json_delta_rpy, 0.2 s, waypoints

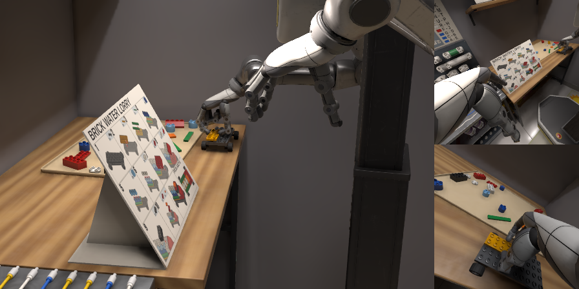R 386 -335 42, 1 11 -99, 100 7 2, 14, tips 16 29 122, 18 70 123, 7 49 68, -11 46 61. L 30 500 345, -7 -33 -94, -98 19 0, 104, tips 9 10 133, 25 -112 135, 6 -113 135, -11 -113 131. Base. Camera -87 1430 578, 24 -92 -30, -97 -26 2

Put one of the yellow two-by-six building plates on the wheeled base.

{"right": {"position": {"x": -0.8, "y": -0.2, "z": 2.1}, "rotation": {"roll": -0.1, "pitch": 0.0, "yaw": -0.5}, "grip": 0.00, "thumb": {"thumb_x": 0.0, "thumb_y": 10.0, "thumb_z": -2.0}, "index": {"index_x": 1.2, "index_y": -7.9, "index_z": -3.0}, "middle": {"middle_x": 0.0, "middle_y": 0.0, "middle_z": -0.1}, "ring": {"ring_x": 0.0, "ring_y": 0.0, "ring_z": -0.1}}, "left": {"position": {"x": 0.3, "y": -0.1, "z": 0.1}, "index": {"index_x": 0.1, "index_y": 0.0, "index_z": 0.0}}}
